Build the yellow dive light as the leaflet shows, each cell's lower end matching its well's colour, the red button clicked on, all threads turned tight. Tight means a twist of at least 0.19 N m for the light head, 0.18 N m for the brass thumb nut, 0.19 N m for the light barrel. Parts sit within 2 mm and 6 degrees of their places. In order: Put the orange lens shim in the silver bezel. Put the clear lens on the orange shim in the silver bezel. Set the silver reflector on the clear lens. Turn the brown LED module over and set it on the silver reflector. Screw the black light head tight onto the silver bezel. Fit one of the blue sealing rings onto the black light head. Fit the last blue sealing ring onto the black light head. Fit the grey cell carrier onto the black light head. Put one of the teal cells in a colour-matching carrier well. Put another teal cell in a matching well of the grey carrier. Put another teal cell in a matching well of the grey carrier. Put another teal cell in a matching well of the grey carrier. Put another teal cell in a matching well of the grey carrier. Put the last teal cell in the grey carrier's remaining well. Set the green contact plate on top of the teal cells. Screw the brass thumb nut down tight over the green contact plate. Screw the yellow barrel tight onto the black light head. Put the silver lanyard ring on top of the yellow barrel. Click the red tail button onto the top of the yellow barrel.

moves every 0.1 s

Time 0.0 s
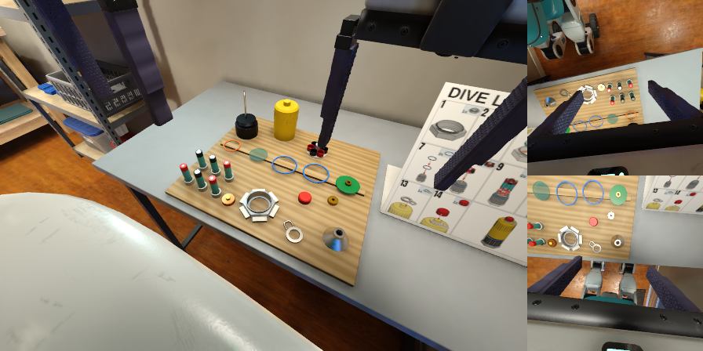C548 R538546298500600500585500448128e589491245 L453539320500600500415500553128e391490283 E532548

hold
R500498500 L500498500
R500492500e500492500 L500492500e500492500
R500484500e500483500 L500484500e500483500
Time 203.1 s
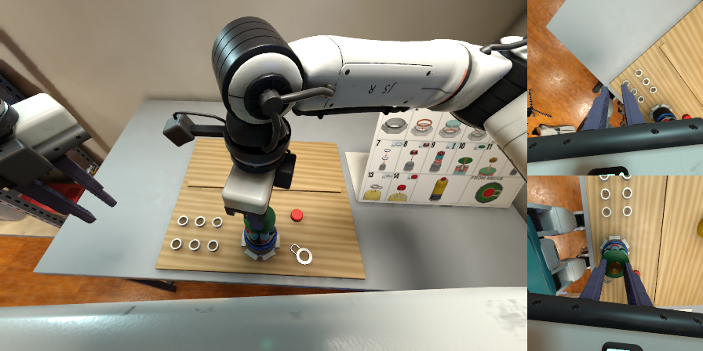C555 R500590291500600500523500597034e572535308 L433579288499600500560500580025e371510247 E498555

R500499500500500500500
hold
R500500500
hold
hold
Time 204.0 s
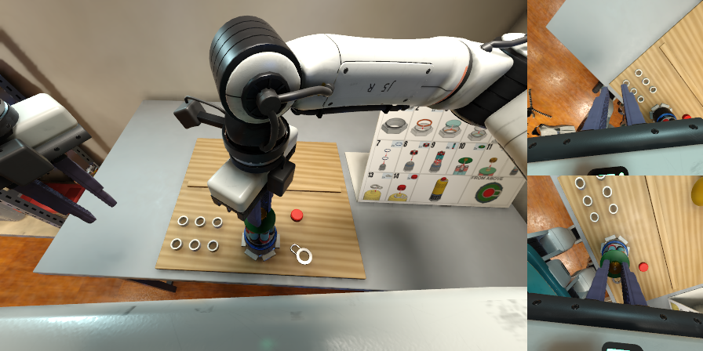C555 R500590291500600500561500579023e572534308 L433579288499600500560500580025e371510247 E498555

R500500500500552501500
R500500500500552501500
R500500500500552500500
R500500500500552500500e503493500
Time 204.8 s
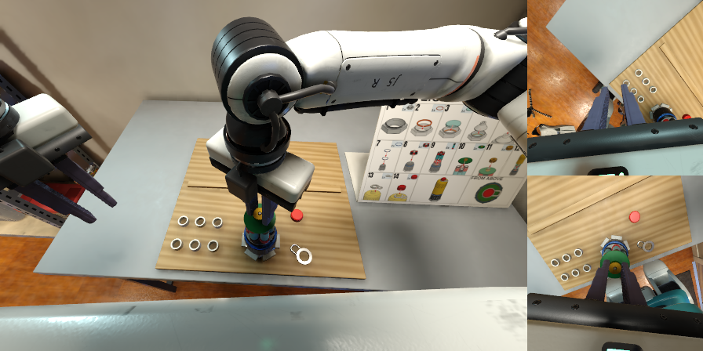C555 R500590291500600500577500437023e573531308 L433579288499600500560500580025e371510247 E498555

R500500500500552501500
R500500500500552501500
R500500500500552500500
R499500500500552500500
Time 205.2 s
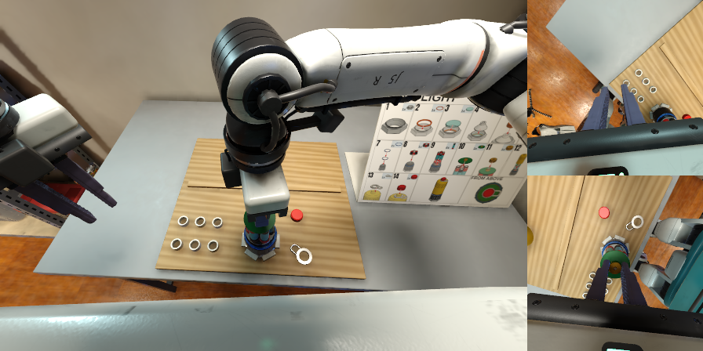C555 R500590291500600500508500400023e573529307 L433579288499600500560500580025e371510247 E498555

R500500500500552500500
R500500500500552500500e501491499
R500500500500552500500
R500500500500552500500
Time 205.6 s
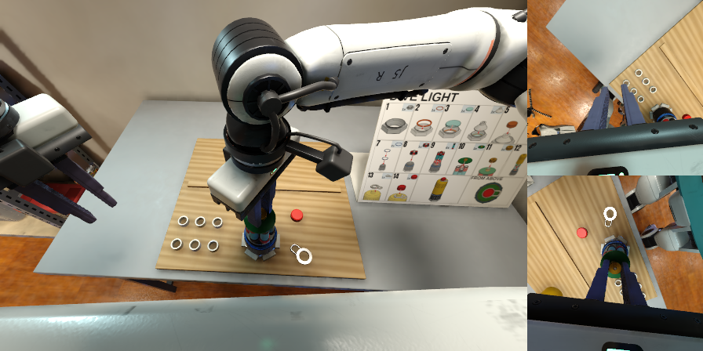C555 R500590291500600500434500425023e573526307 L434579288499600500560500580025e371510247 E498555

R500500500500552500500
R500500500500552500500
R500500501500552500500
R500500501500552500500
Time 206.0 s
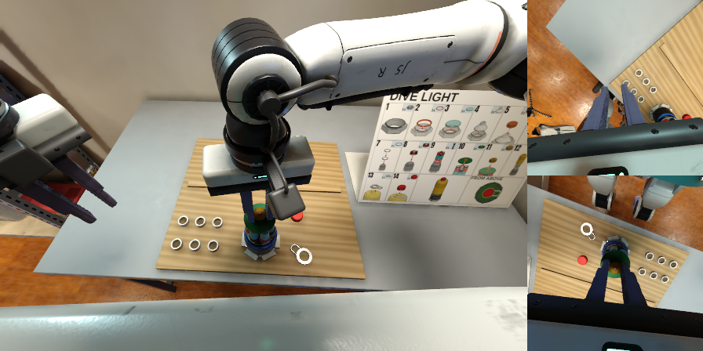C555 R500590291500600500400500495023e574523307 L434579288499600500560500580025e371510247 E498555

R500500501500550500500
R500500500500539500500
R500500500500527500500
R500500500500515500500
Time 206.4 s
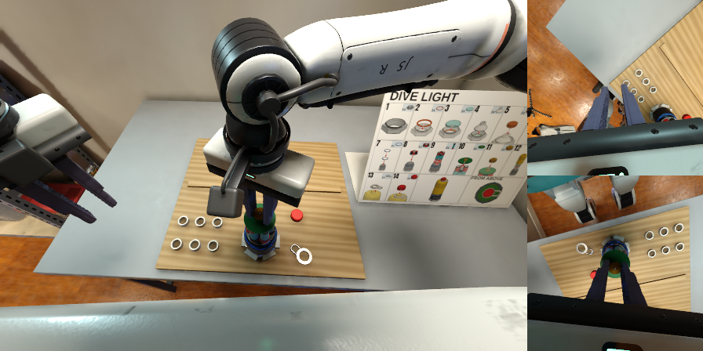C555 R500590291500600500410500544023e574521306 L434579288499600500560500580025e371510247 E498555

hold
hold
R500500501500501500511
hold
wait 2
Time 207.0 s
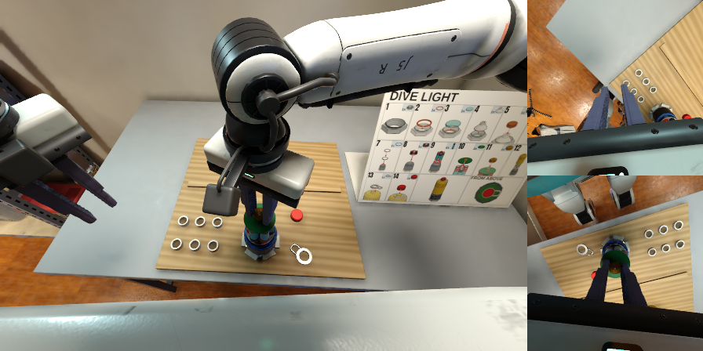C555 R500590291500600500411500546032e574521306 L433579288499600500560500580025e371510247 E498555

hold
hold
hold
hold
R500493499500499500500 L505501507500500500540
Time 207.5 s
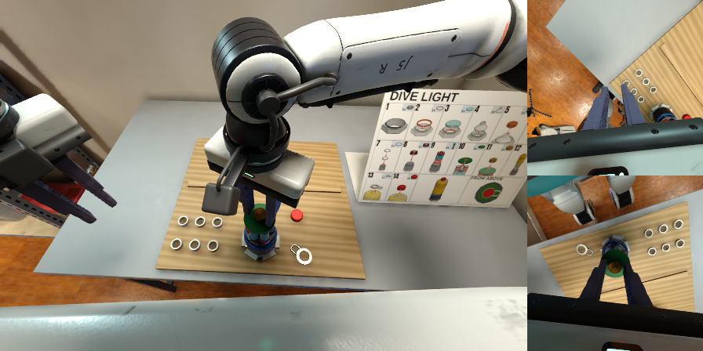C555 R500590291500600500412500547034e574521306 L433579288499600500560500580025e371510247 E498555

R502485499500498500500 L511503516500500500540
R508481500500497500500 L517504525500500500540
R514480501500496500500 L522505531500500500540
R524483502500495500500 L526507536500500499540
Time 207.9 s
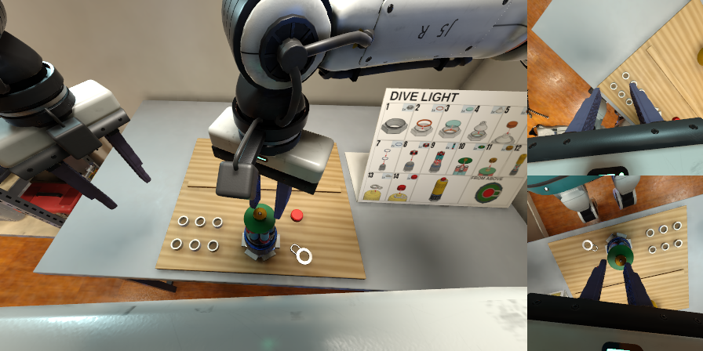C555 R505581291500600500409500542034e577518305 L442581300499600499560501580065e378504259 E498555

R533488501500494500500 L528507540500500499539e531487537
R540494501500494500500 L529507542
R545498502500494500500 L530507542
R547500502500494499500 L529507541
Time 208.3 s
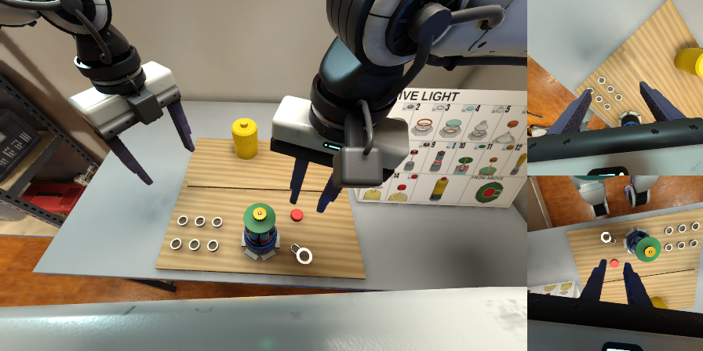C555 R523579292499600501406499533034e595519299 L455584319499600499560501580096e393500276 E498555

R547500502499495499500e546505474 L529507541
R547500502499495499500 L529507542
R547500502500494499500 L529507542
R547501501500494499500 L528507541
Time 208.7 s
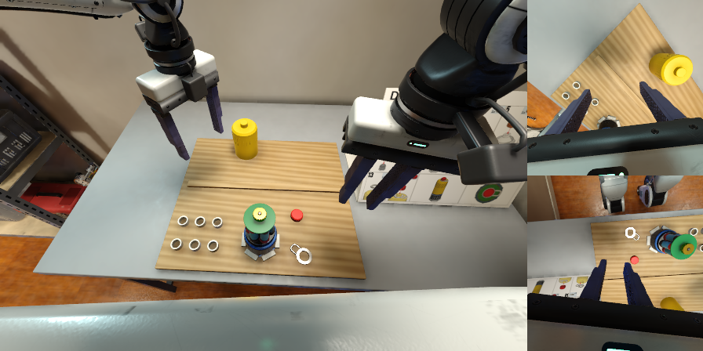C555 R544579293500600500403500524034e616522286 L468588337500600498560502580096e410503289 E498555

R546500501500494499500 L528507542
R542500502500495500500 L529507542
R538500502500496499500 L528507541
R529500501500497499500 L526507539502500500500
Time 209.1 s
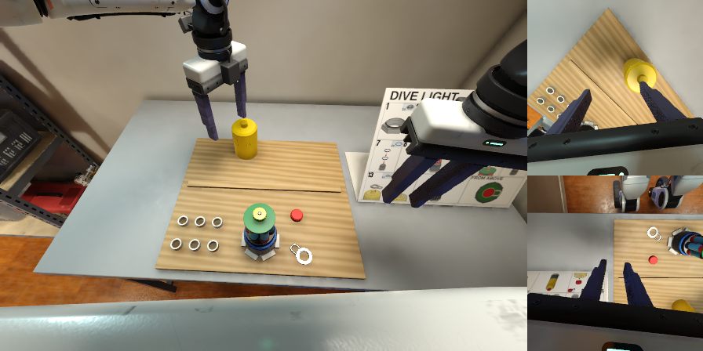C555 R562579293500600500402500517034e630527268 L480591355500600498560501580096e429511299 E498555

R520500501500497499500 L523506536
R510500501 L518504528
L512503519
L506501511
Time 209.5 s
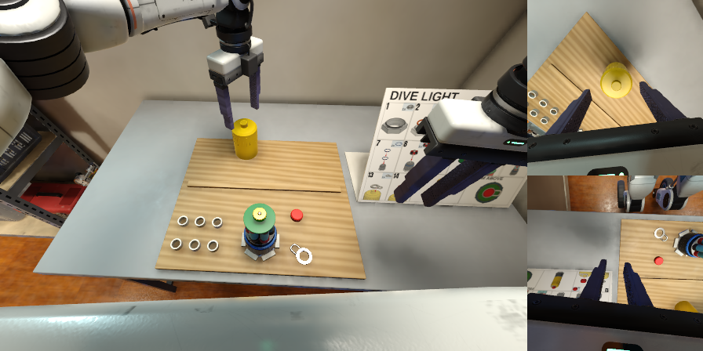C555 R566579293500600500401500515034e632529263 L487593365500600499560501580096e447520302 E498555

hold
hold
hold
hold
hold
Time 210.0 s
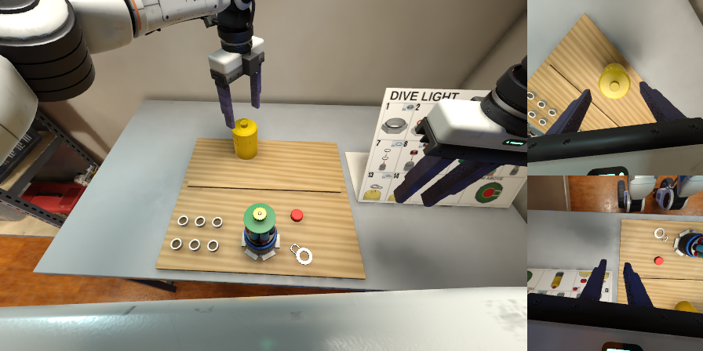C555 R566579293500600500401500515034e632529264 L488593366500600500560500580096e448521302 E498555

L499507500
L499515499
L499524499
L499529500
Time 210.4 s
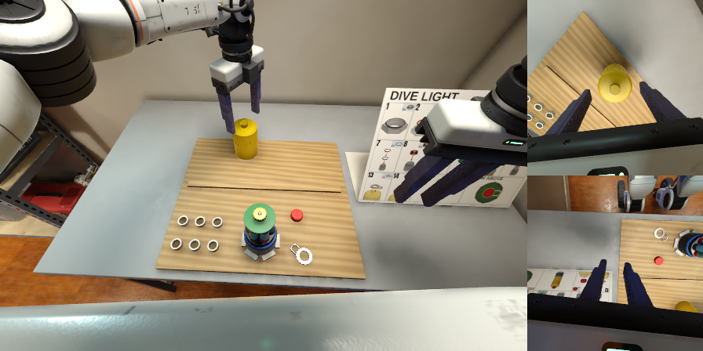C555 R566579293500600500401500515034e632529264 L487599366500600500560500580096e447523303 E498555

L499529500
L500524500
L501516500
L500509500
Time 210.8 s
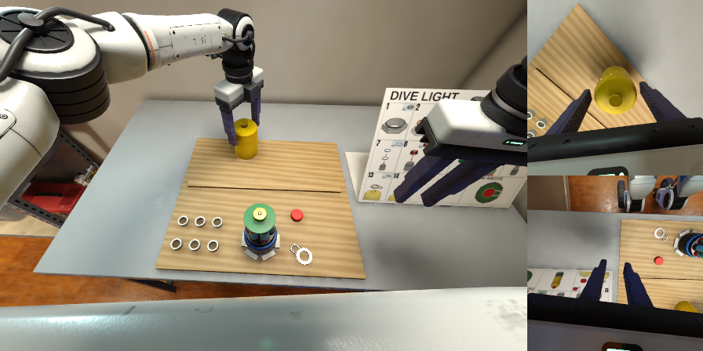C555 R566579293500600500401500515034e632529264 L487609366500600500560500580096e448529303 E498555

hold
L500501500
L500500500500500500466
hold
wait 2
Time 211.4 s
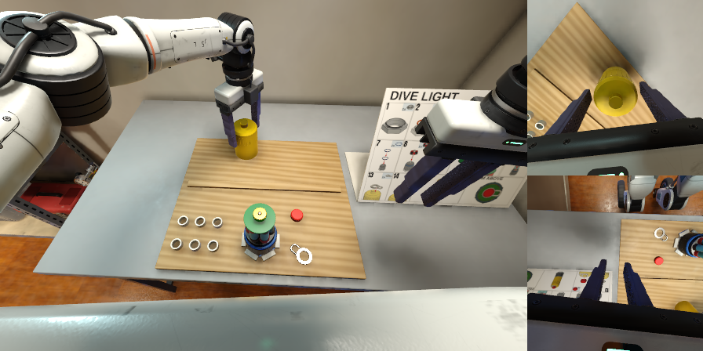C555 R566579293500600500401500515034e632529264 L487610366500600500560500580096e448529303 E498555

hold
hold
L500500500
hold
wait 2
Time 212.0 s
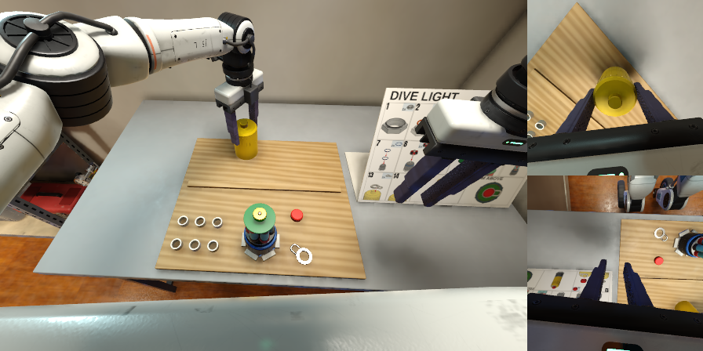C555 R566579293500600500401500515034e632529264 L487610366500600500560500580075e448529303 E498555

L500492500
L500483498
L501474494
L503468486
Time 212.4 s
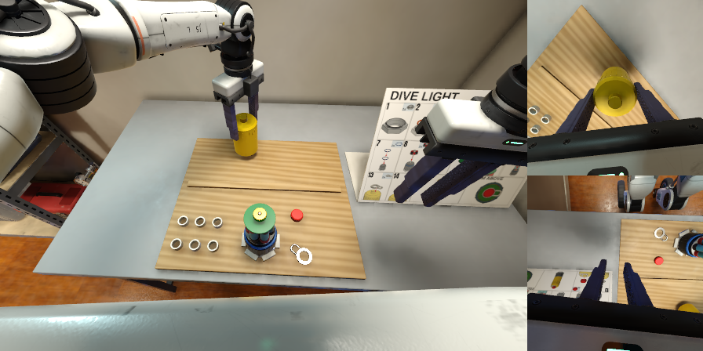C555 R566579293500600500401500515034e632529264 L487602364500600500560500580075e446525303 E498555

L504467477
L505469469e479467492
L506472463e480467490
L506474459e480471489
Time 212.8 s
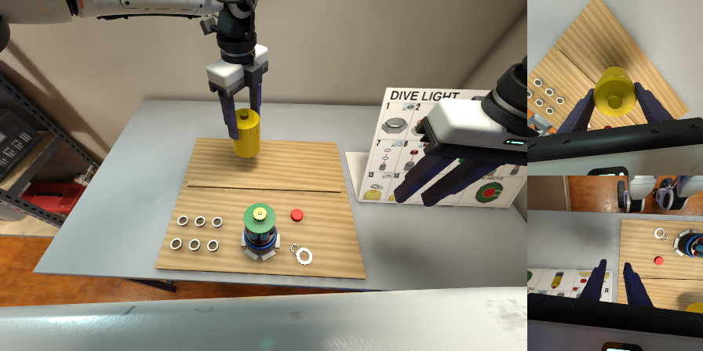C555 R566579293500600500401500515034e632529264 L490590349500600501560500580075e436511300 E498555

L507475458e483473488
L507476458
L507475457
L507475457
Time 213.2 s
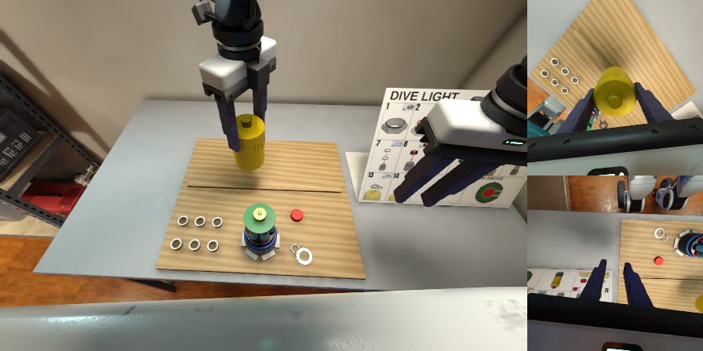C555 R566579293500600500401500515034e632529264 L493579331500600501560499580075e430499294 E498555

L507475458
L508475458
L507475458
L507475458
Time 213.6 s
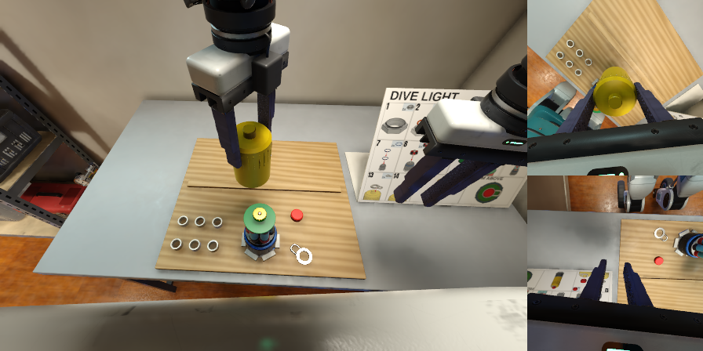C555 R566579293500600500401500515034e632529264 L496568312500600501560500580075e426490288 E498555

L507476458
L507478460
L506487465
L505498472
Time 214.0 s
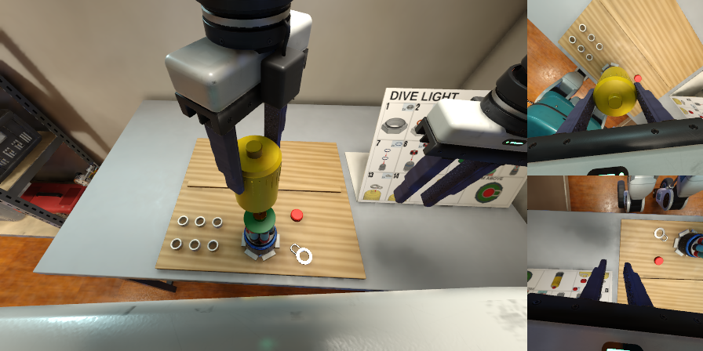C555 R566579293500600500401500515034e632529264 L499562295500600501560500580075e426483282 E498555

L504511481
L503520489
L501521495e504503504
L500517499e503503503
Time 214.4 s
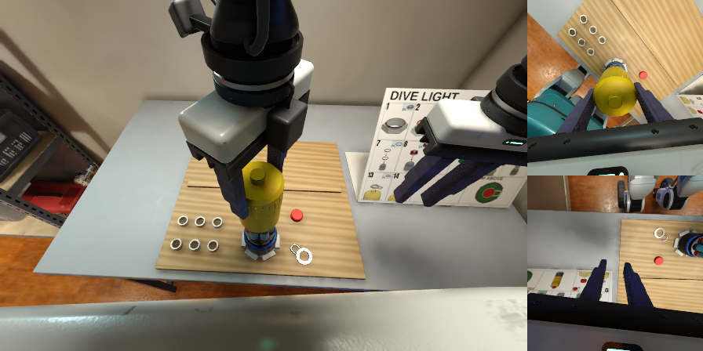C555 R566579293500600500401500515034e632529264 L500570291500600500560500580075e427483282 E498555

L500509500e502502502
Le501500501
L500499500
hold
hold
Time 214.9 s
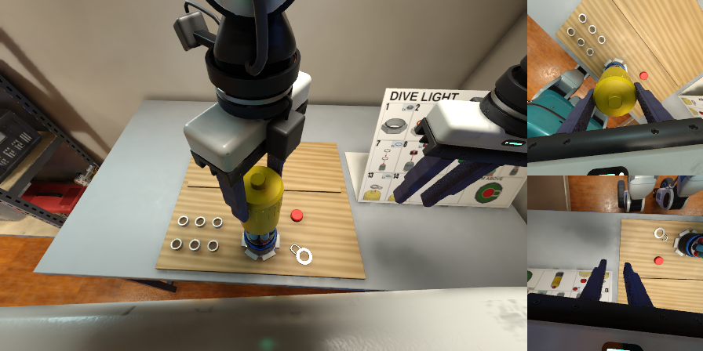C555 R566579293500600500401500515034e632529264 L500572291500600500560500580075e428484283 E498555

L500501500
L500503500
L500505500
L501507500
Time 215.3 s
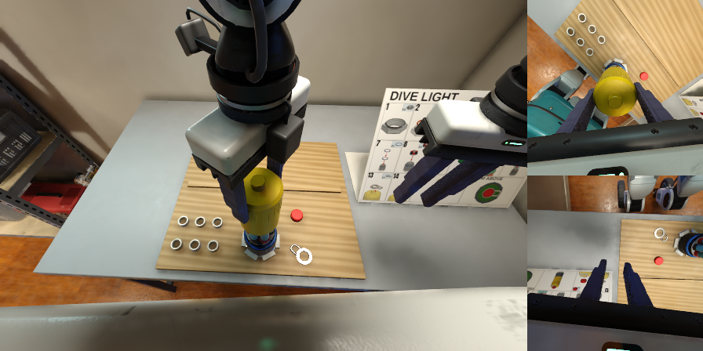C555 R566579293500600500401500515034e632529264 L500573291500600500560500580075e428484284 E498555

L501507499
L500505499
hold
hold
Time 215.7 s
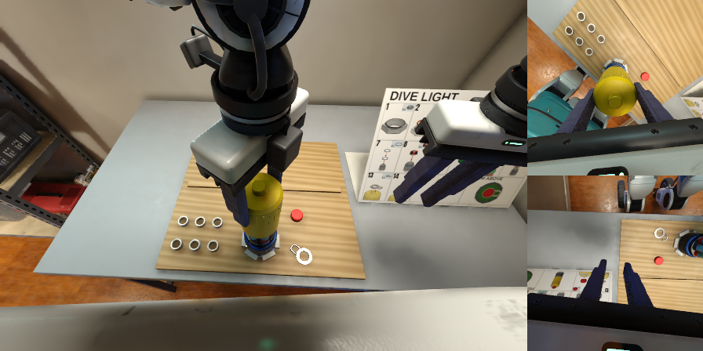C555 R566579293500600500401500515034e632529264 L500576291500600500560500580075e429485284 E498555

hold
L500504501
L500510500
L500517500
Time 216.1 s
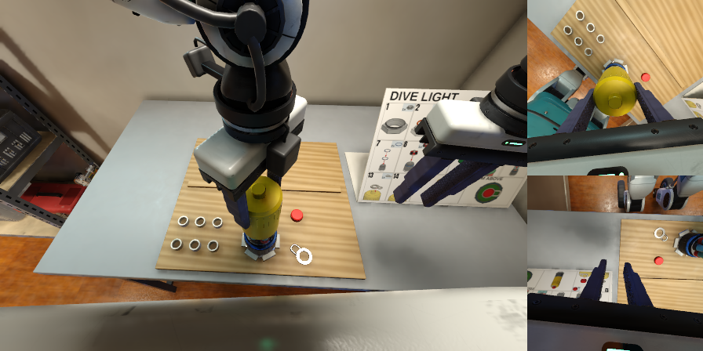C555 R566579293500600500401500515034e632529264 L500579291500600500560500580075e429486285 E498555

L500522500
L500524499
L500521500
L500517500
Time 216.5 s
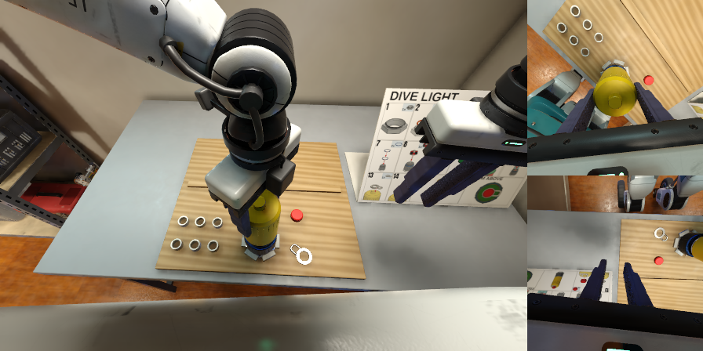C555 R566579293500600500401500515034e632529264 L500590291500600500560500580075e432489288 E498555

L500513500
L500508499
L500504500
hold
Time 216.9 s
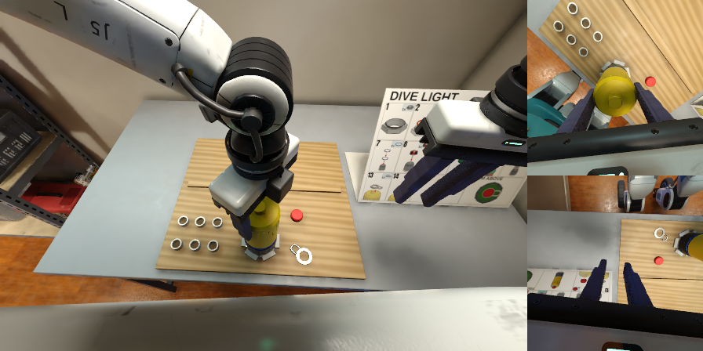C555 R566579293500600500401500515034e632529264 L500593291500600500560500580075e433491290 E498555

L500500500
hold
hold
L500500500500522499500
L500500500500545500500
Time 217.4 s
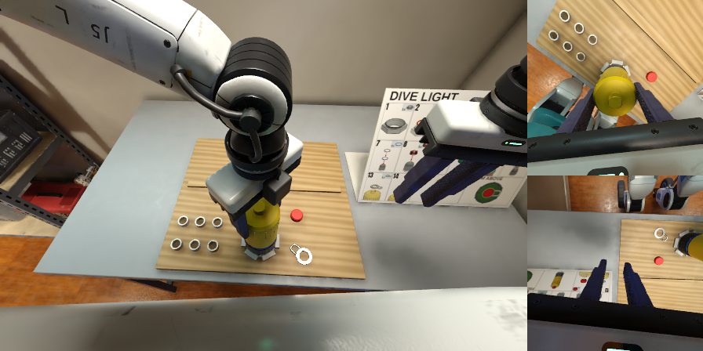C555 R566579293500600500401500515034e632529264 L500593291500600500577500564075e433492290 E498555

R500500500 L500500500500552500500
L500500500500552500500
L500500500500552500500
L500500500500552500500e495513505
